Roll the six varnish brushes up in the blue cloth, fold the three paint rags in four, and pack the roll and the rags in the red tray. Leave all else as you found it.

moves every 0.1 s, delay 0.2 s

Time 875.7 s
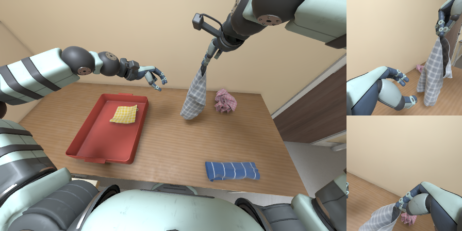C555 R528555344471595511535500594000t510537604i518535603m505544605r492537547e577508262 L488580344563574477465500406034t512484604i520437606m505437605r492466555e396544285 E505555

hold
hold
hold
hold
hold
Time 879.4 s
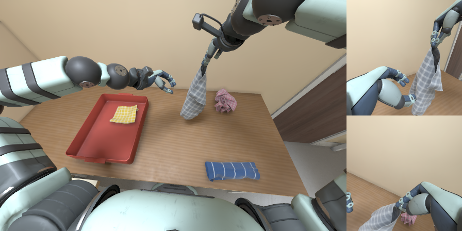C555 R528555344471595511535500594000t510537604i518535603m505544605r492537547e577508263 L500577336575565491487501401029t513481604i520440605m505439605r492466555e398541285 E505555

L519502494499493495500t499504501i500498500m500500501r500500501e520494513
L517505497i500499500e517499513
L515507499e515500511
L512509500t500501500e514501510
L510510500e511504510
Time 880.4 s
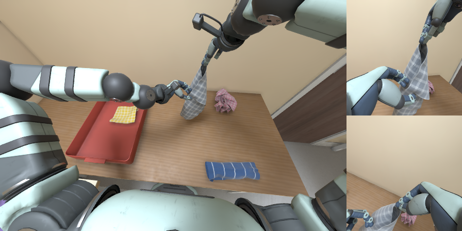C555 R528555344471595511535500594000t510537604i518535603m505544605r492537547e576508262 L516582333582557503504500400028t512481604i520440605m505440606r492466556e412537295 E505555

hold
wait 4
L503500499
L505501499
L506502499
L506502499
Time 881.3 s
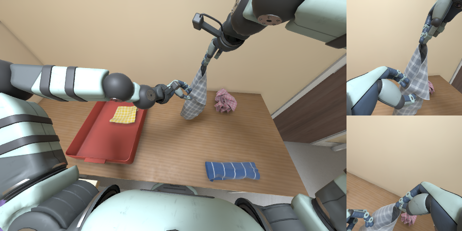C555 R528555344471595511535500594000t510537604i518535603m505544605r492537547e577508262 L517582333582557503504500400028t512481604i520440605m505440606r492466556e413537295 E505555

L505502499
L505502499
hold
hold
hold
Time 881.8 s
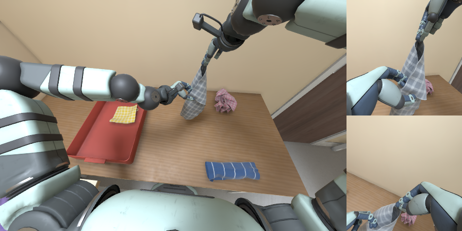C555 R528555344471595511535500594000t510537604i518535603m505544605r492537547e576508262 L519584333582557503504500400028t512481604i520440605m505440606r492466556e416537297 E505555

hold
Lt500497500i500504500m500504500
Lt500495500i500505500m500506500
Li500506500
Lt500496500i500506500m500506500
Lt500496500i500506500m500506500
Li500506500m500506500
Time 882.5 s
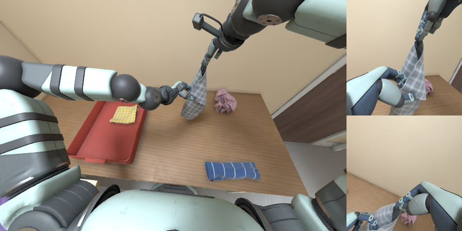C555 R528555344471595511534500594000t510537604i518535603m505544605r492537547e576508262 L520584333582557503504500400019t513477604i520445606m505445606r492466556e416537297 E505555

Lt500496500i500506500m500506500
Lt500496500i500506500m500506500
Lt500496500i500506499m500506499
Lt500496500
Lt500495500i500506499m500505500
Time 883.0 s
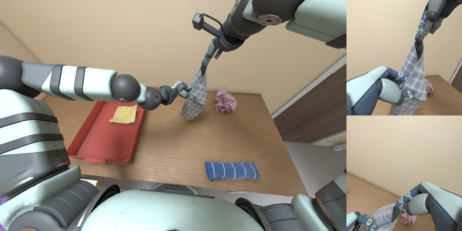C555 R528555344471595511534500594000t510537604i518535603m505544605r492537547e576508262 L520584333582557503504500400005t513472604i520454606m505454606r492466556e416537297 E505555

Lt500495500m500505500
Lt500494500
Lt500492500
Lt501489497i498505499m499506497r500500499
Lt502481492i496509496m499510494r500500497
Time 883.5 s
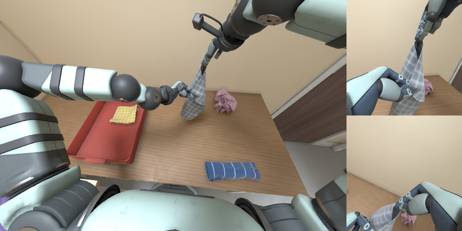C555 R528555344471595511534500594000t510537604i518535603m505544605r492537547e576508262 L520584333582557503504500400000t513469606i521459605m505459607r492466556e416537297 E505555

Lt503473489i495512494m498513492
hold
Lr500500498
Lr500500498
Lr500500498
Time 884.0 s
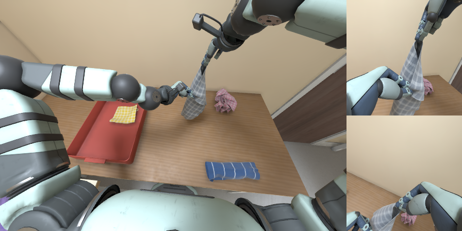C555 R528555344471595511534500594000t510537604i518535603m505544605r492537547e576508262 L520584333582557503504500400000t511467606i518460605m505461606r492466553e416537297 E505555

Lr500500498
Lr500500498
Lr500500498
Lr500499498
hold
